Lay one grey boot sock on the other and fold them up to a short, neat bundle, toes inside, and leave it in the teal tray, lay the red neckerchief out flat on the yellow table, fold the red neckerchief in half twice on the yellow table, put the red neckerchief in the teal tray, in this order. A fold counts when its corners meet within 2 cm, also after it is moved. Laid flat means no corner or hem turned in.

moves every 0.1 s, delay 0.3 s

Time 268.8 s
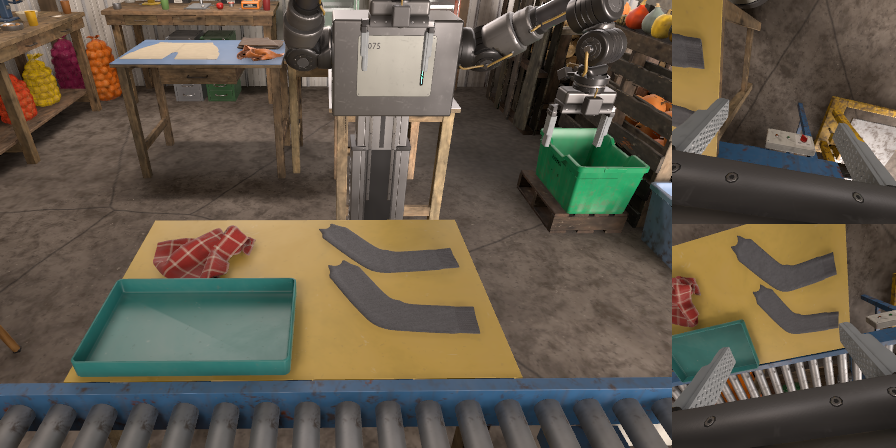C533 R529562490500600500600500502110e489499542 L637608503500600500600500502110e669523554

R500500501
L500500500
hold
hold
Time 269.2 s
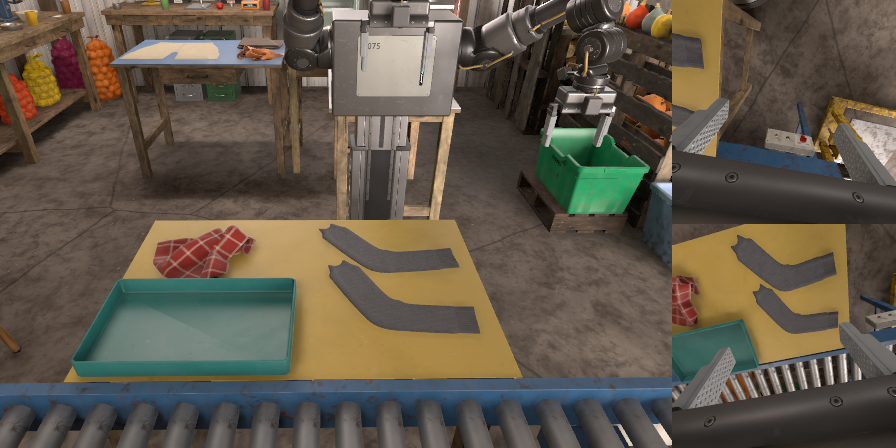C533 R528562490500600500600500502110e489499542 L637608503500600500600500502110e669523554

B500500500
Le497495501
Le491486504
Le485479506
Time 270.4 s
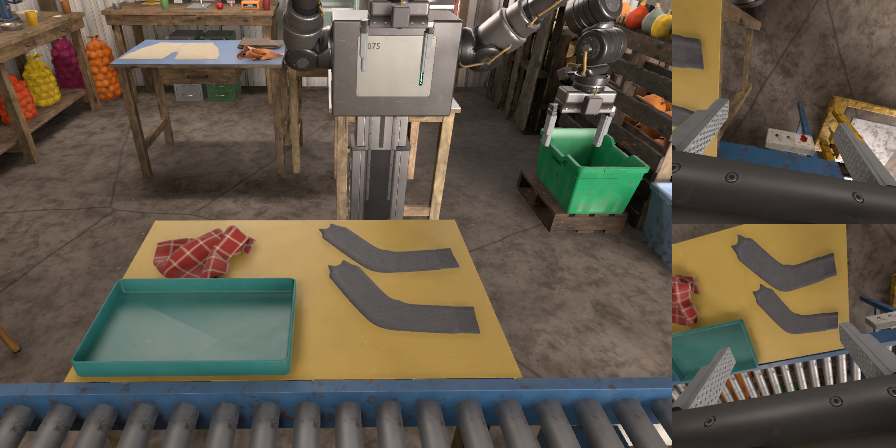C533 R528563489500600500600500505110e488499542 L638608504499600498600501499110e663512559

R494519501500483500500 L524512537484523506500e554547571
R493519500500484500500 L520511533485521505500e546558567
R492519498500485500500 L515510526487519504500
R493517498500487500500 L511510520490517503500e525553545
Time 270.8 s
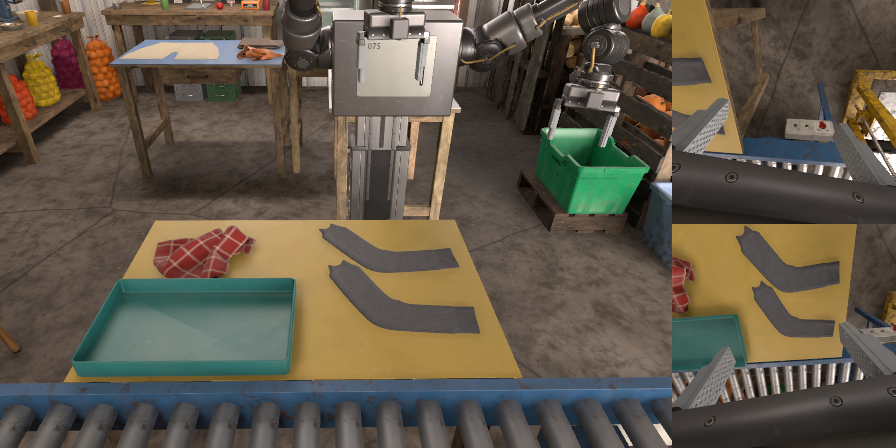C533 R526569490500600500597500523110e482501539 L648612518488597480596506471110e685525584

R494515499500488500500 L510509517492517502500e513534538
R494515500500488500500 L510509518492517502500e503516539
R492521500500485500500 L510511520490522502500e497502543
R491528500500481500500 L511516523488528501500e493494541
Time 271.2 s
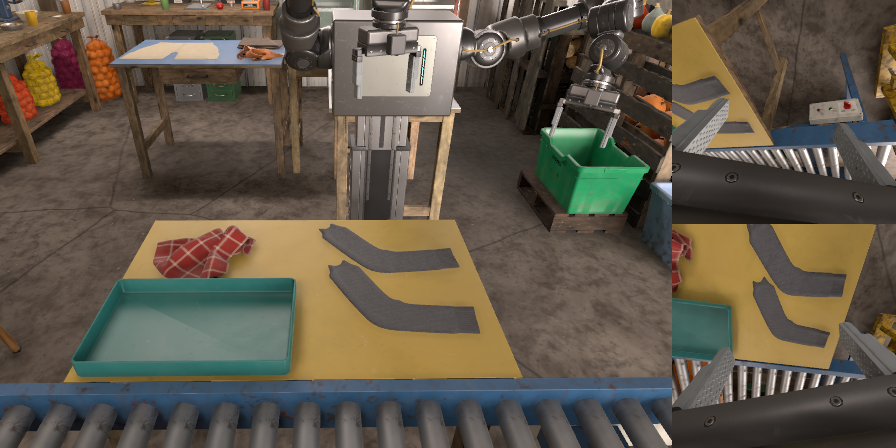C533 R524576489500600500591500541110e478502536 L653616527476592469585505448110e696546604

R490533499500478499500 L507520518488533499500
R490535498500477500494 L501523508491535496492
R490537497500478500500 L491525492493536492500
R491537497500479500490 L481526478495535489484
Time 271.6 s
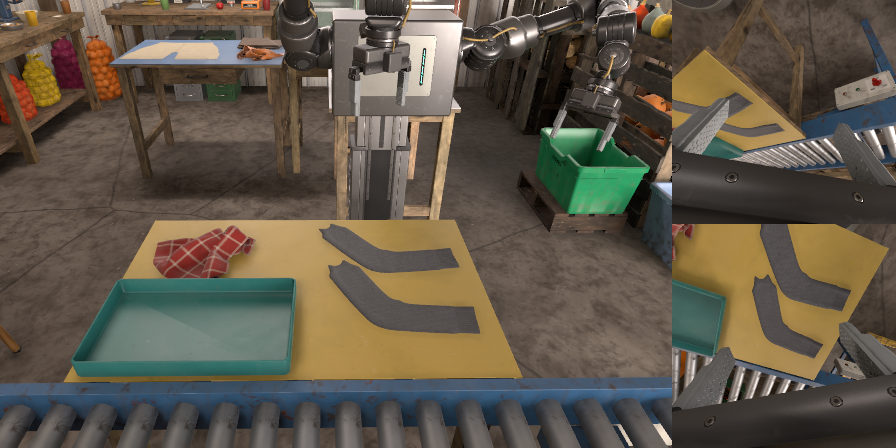C533 R521586489500600500579500561110e473505533 L656622534463587467561496421110e694547618

R494530498500484500500e493510491 L478521474496527490500
R495522499500489500500e497507494 L481514478498518492500
R497515501500492500500e498505496 L486509484498512495500e502565458
R497513502500493500500e497505496 L486507486498510495500e497550461
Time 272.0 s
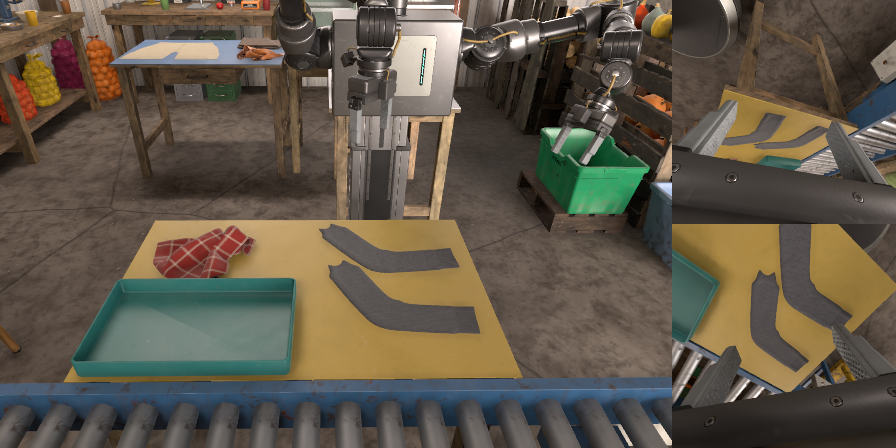C533 R517600488500600500559500581096e469511528 L650631528460589478519484403094e699561602

R497513501500493500490 L486507485498510495491e495530462
R496516499500493500500 L483507480498511494500e493515461
R495520499500491500500 L480510476499512494500e491505457
R495522499500490500500 L478510474498513494500e489499454
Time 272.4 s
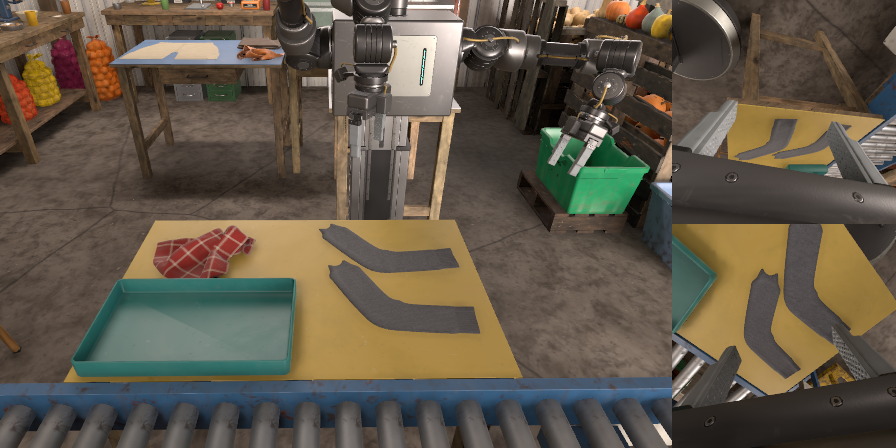C533 R516605489500600500550500586086e469513526 L645634522463591481503481402085e699581587

R495524499500489500490e494515489 L476511471498514493492e485497451
R494529500500486499500e491522484 L471513465497516491500e479497444
R493534500500484500490e489528481 L466515459496519490492e472495437
R492537499500484500500e492526483 L463516456496520490500e467492438
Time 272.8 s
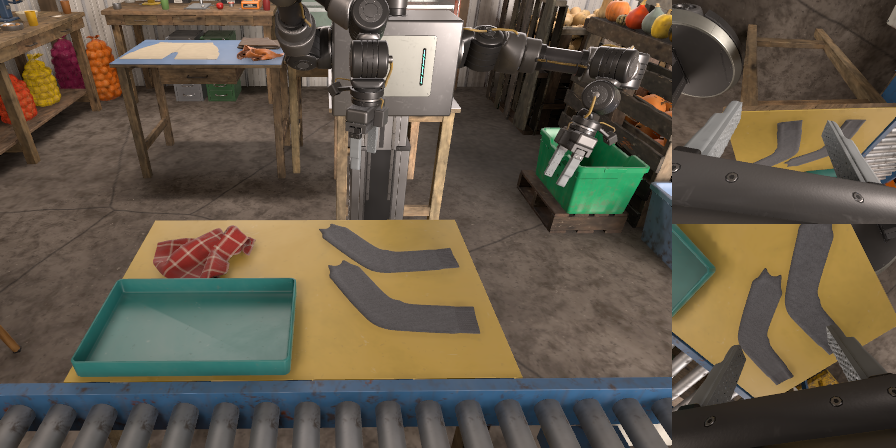C533 R514613488500600500539500592076e468517523 L637638512468593485485479403077e695582570

R492538498500484500493e494526485 L463517455496521490493e463487441
R493537499500483500500e492528485 L464517456495521491500e460482445
R493536501500483500493e493529486 L464518457494522491494e457479449
R493536500499483500500e492531486 L465518457494524491500e454482453
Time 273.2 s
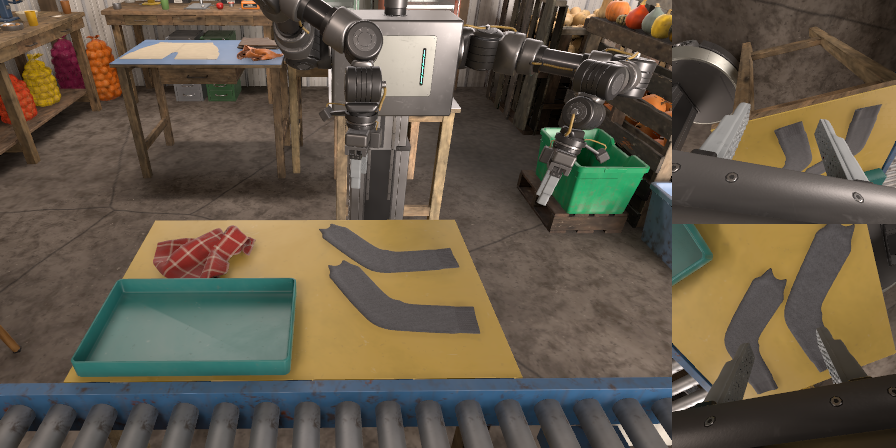C533 R512627488500600500518500598059e464527516 L623645495477596488457479412062e683579545

R492537500499483500495e491532487 L464520456494526491494e451491456
R492537499499483499500e492532488 L463521456493526491500
R492537499499483499494e492528491 L463522457493526491495
R492536499498484499500e494527492 L463522457492525492500
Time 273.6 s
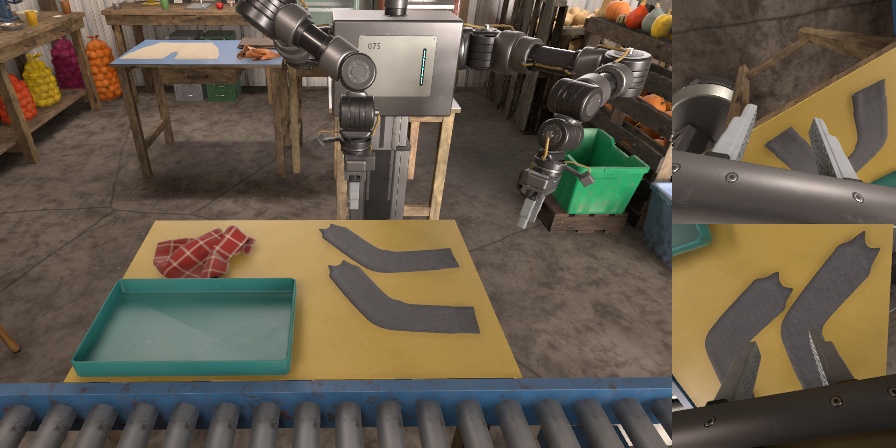C533 R509642488500600500494500600047e462539511 L610652478485598487429480433050e665573526

R492536500498484500495e493528493 L463522457492525493495
R493535499498484500500e491533493 L462522457492525493500
R493535499498484499500 L462523457492526493495
R494531499498487499500 L462522458492525493500
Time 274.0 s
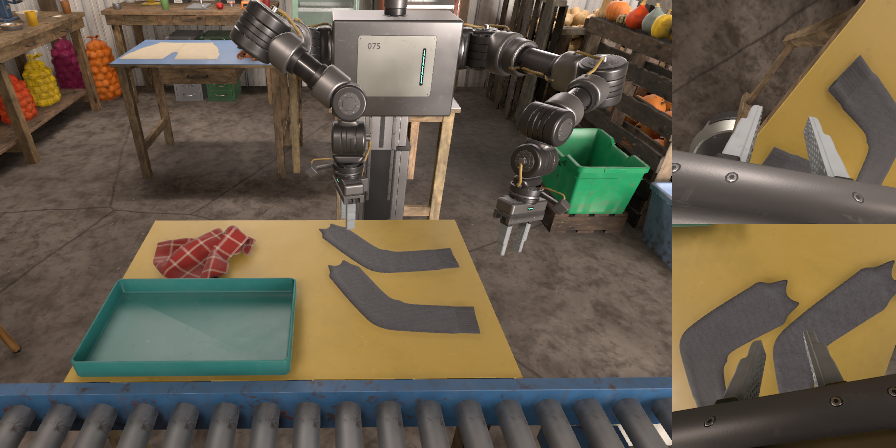C533 R506656487501600498472502596036e459550507 L596660461491598482408485463040e644575514

R495526500498489499496e495524497 L465521462493523494500
R497516500498492500500e496518498 L473515472494517496500
R498509500499495500500e495508500 L484510482496511498500
L492506493
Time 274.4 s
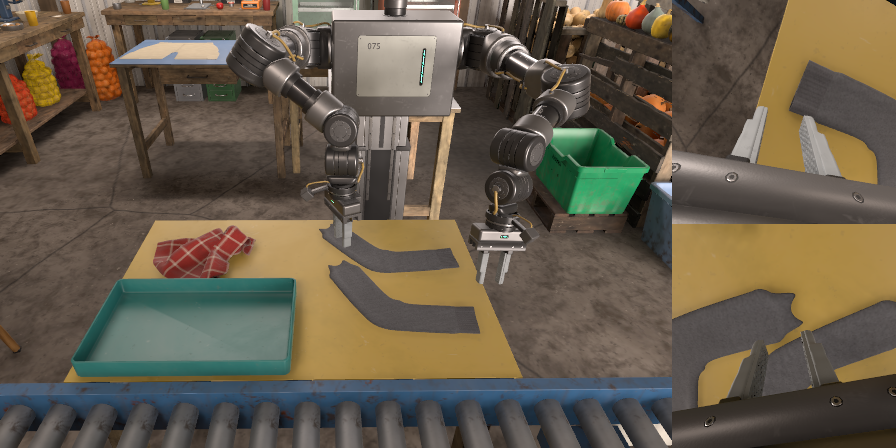C533 R504669487502600496455504589032e456561505 L581668444494597475400493497035e622579507

hold
L500500500
hold
R499501500
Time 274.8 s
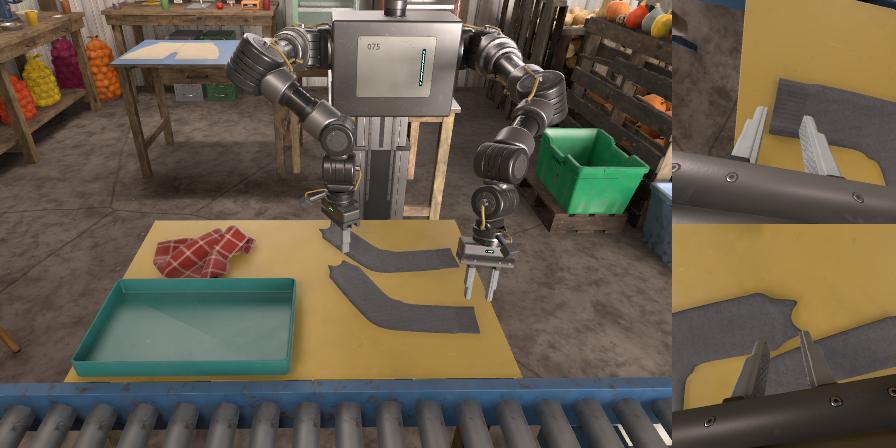C533 R503671487503600496451505587032e455564505 L577671440493596472400495507035e615582506

R499506501e498509499 L500506500
R498512501e495518499 L500513500
R498522501e495526499 L500523500
R497531501500501500500e499529499 L499531500499500500500
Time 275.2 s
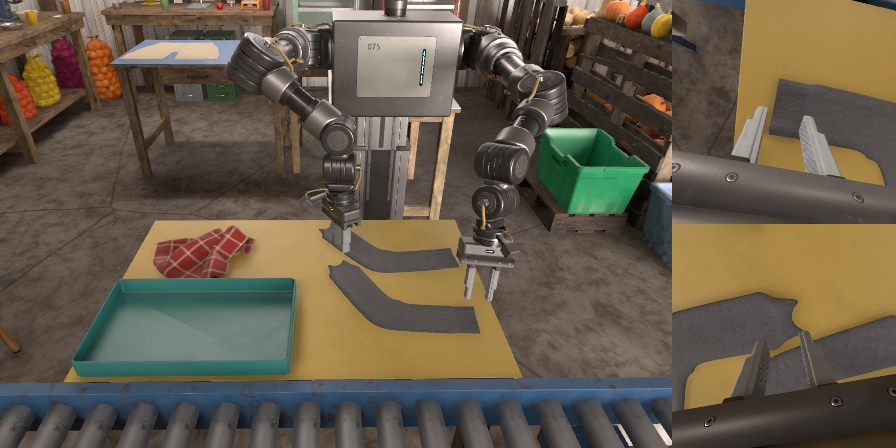C533 R503671487503600496451505587032e455564505 L577671440493596472400495507035e615582506

R498529500 L499529499
R500522500 L500522499
R501516501e498519501 L500515500
R500513501500500500494e495520502 L500513501500500500492
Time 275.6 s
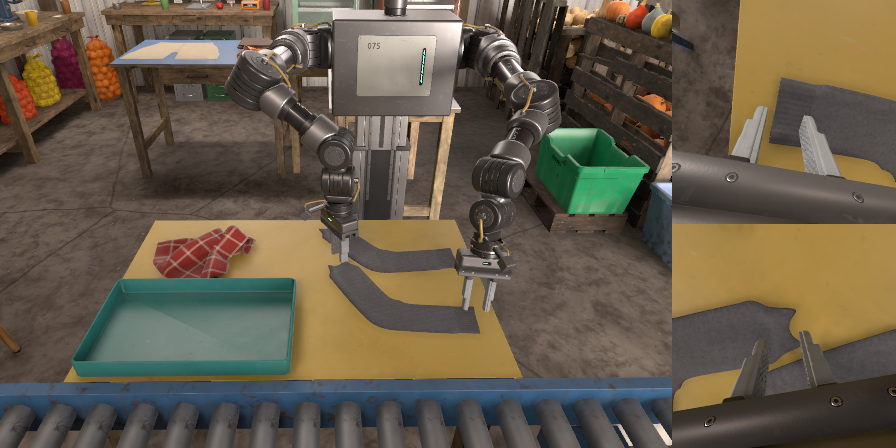C533 R502682487502600496452505587032e454575505 L577682440493596472400495506035e612589506

R500508499e498513501 L499508501
R501504497500500500487 L497505501500500500485
R502504496 L496504500
R502503497500500500493 L496504500501500500493
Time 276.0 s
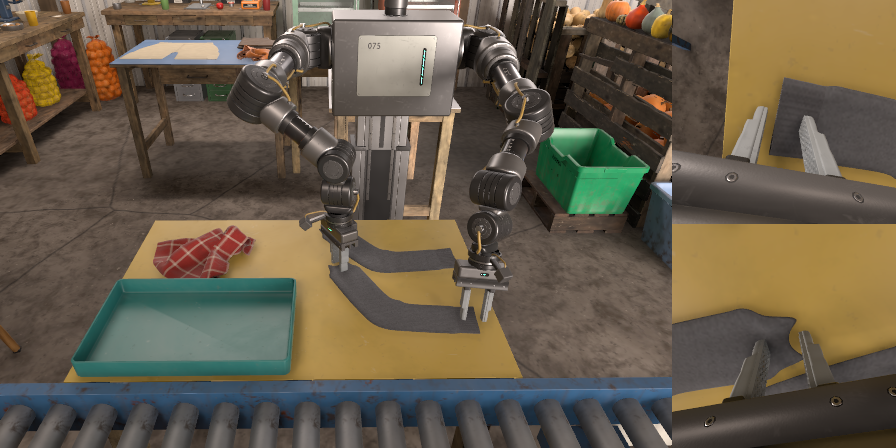C533 R502687487502600496452505587026e454581505 L577686440493596472400495506027e610593507

R502504496 L494504500
R501504496500500500496 L495505501500500500495
R502504496 L495505501
R501504496501500500495 L496505501501500500495
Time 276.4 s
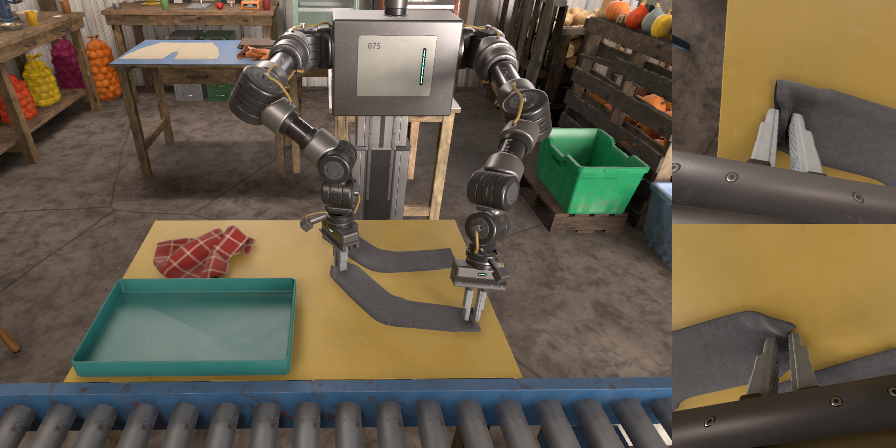C533 R503687486503600495452506587012e454581505 L575686440493596472400494506013e608593507

R502504495 L495505500
R502504495 L495505500
hold
hold
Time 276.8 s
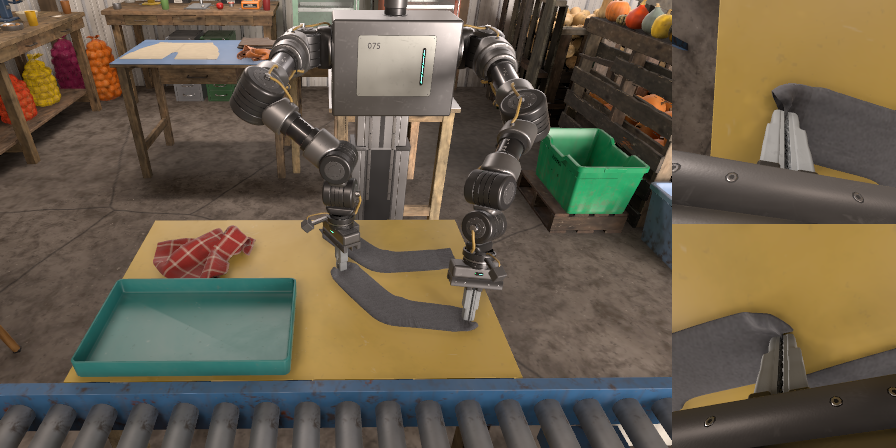C533 R504687485503600495452506587002e455581505 L574686440493596471400494506002e608593507

hold
R499496499 L498497501
R499485500 L498487502
R497467502 L498469505
R496451506500499500500 L498452510
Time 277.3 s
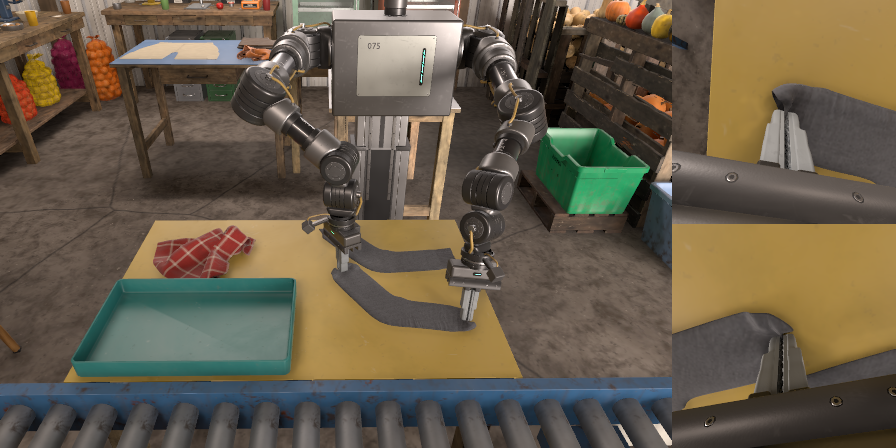C533 R504687484503600495452505587002e456581505 L573686440493596472400494506002e607593507

R492442511500498501500e487457505 L496442517503498499500
R489443514501496501500e485455508 L495443522507496498500
R485450518502493502500 L492449528512493498500
R480460522503491502500 L489458536515491498500e486465500
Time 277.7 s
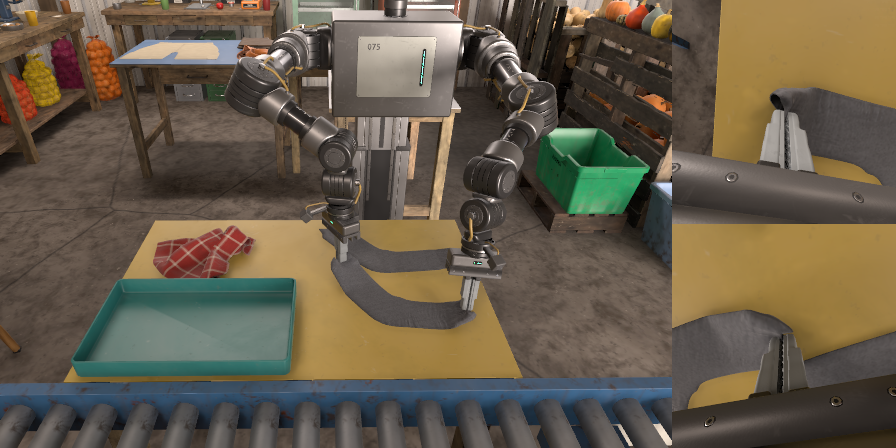C533 R503673485503600495451506587002e451569506 L572673442493596472400494506002e614581506

R473475528503491502500 L485474547516491497500e486466501
R470490533503491501500 L483489555515492497500e489471502
R474507537502493501500 L489507557512494498500e499486502
R486515535 L494515549508496499500
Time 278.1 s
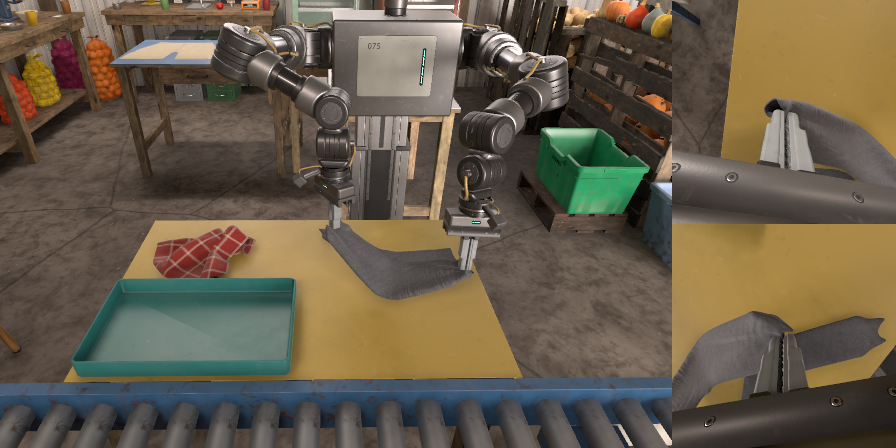C533 R497654492501600497443503582002e443555510 L569654454497599486400496496002e611567506

R499530531501498501500 L503531539
R508538527 L510540530502499500500
R512539525 L512540525
R511535524 L511534525
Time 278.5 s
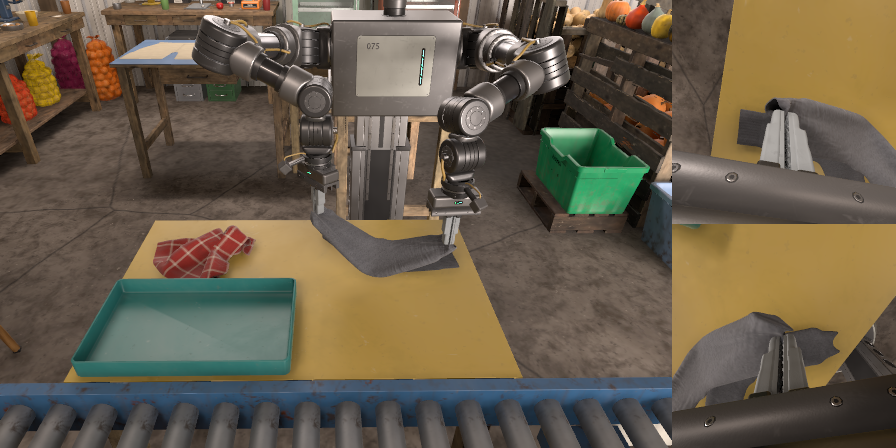C533 R488657506500600499437501578002e436559513 L564657474500600499401500489002e613566506

R510530525 L509529526
R509527525 L509526525
R510524523 L509525523
R509522521e516520495 L509523521
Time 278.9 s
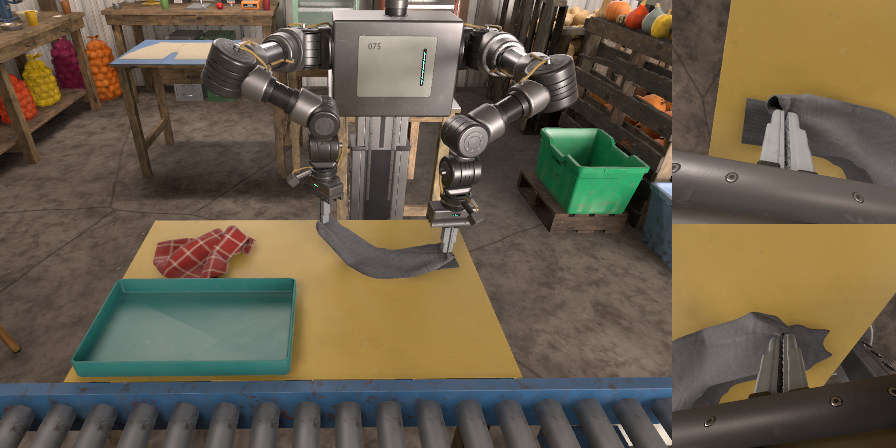C533 R492672516500600500437500577002e442572509 L569672484500600500401500488002e619575506

R508518517 L508519517
R505514514500500500512 L506514513500500500512
R501509510 L505509508
R498504507500500500524 L505504504500500500524
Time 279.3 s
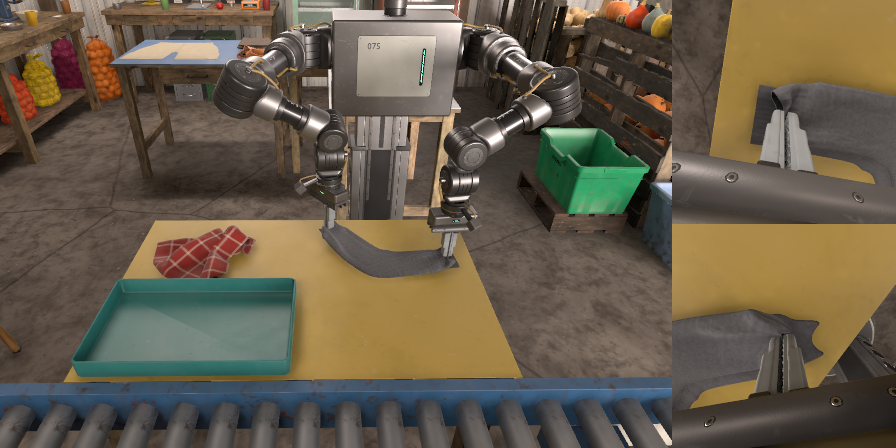C533 R496681524500600500437500577002e448580507 L572681493500600500401500489002e623582507

R495502507 L508501502
R493501509 L511501501
R492501510 L514500501
R492499510 L514499502
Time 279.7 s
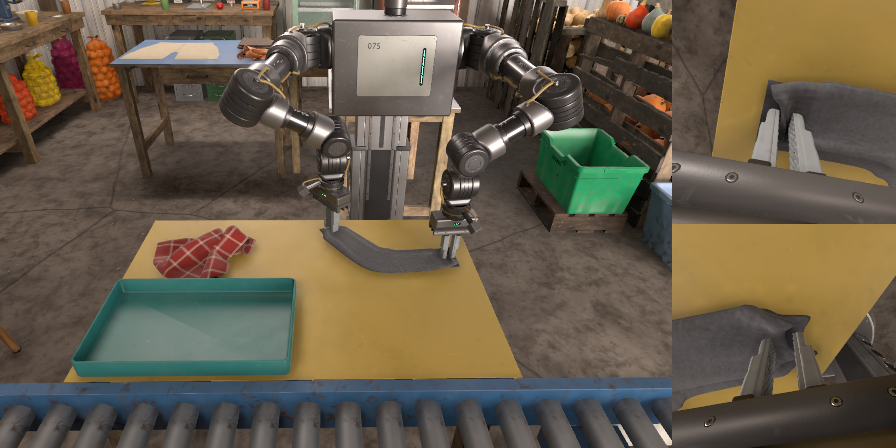C533 R496684528500600500437500577026e448583507 L574684496500600500401500489026e626584508

R494493507 L509492502
R497486503500500499514 L505485501500500500513
R503478496497500497500 L509474501500500504500
R508474492495500495522 L517468503499500507522
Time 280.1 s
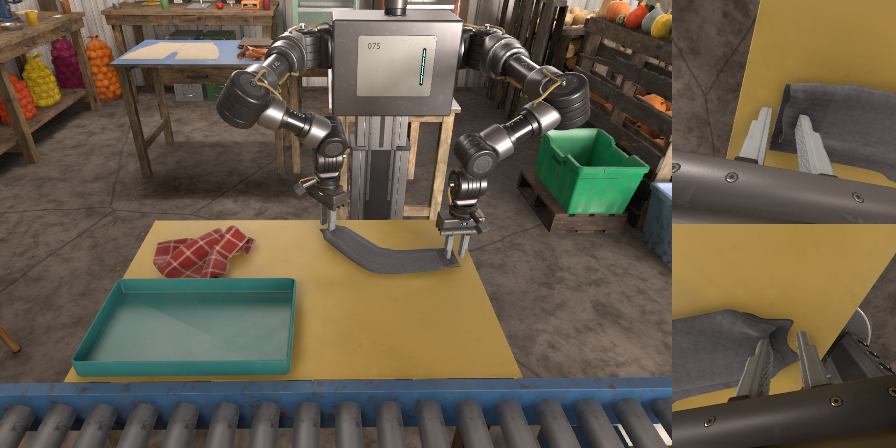C533 R493684532500600500436500577026e446583507 L580684496500600500401500488026e631583509

R510479492494500494500 L520474504499500508500
R509489494495500495500 L518485504499500507500
R504497496 L510494502
L503498500500500502500
